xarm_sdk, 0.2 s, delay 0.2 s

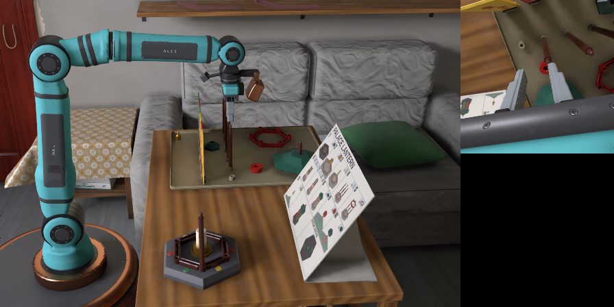R 609 226 225, 0 -1 -100, -29 96 -1, 32. Base. Camera 944 -1379 931, -18 87 -46, 98 21 0
arm.set_servo_cartesian([609.2, 225.6, 225.1, -179.4, -0.1, -163.2])
arm.set_gripper_position(249)
base.move(0.0, 0.0, 0.0)

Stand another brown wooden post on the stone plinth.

arm.set_servo_cartesian([608.5, 246.0, 205.9, -179.8, 0.0, -163.3])
base.move(0.0, 0.1, 0.0)
